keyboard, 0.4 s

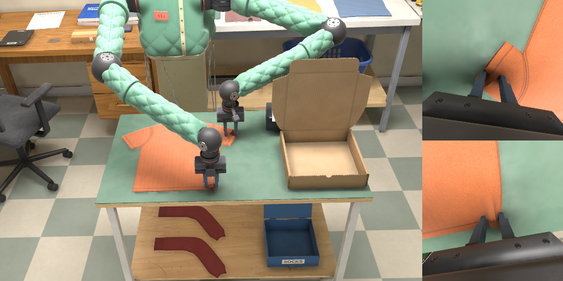R -45 1151 1187, -1 100 0, 100 1 0, 27. L 37 1151 1492, 0 100 0, -100 0 0, 30. Base. Camera 1165, -2 62 78, 100 4 0

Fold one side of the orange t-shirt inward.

R> a3 f1 x7 L> a3 x10
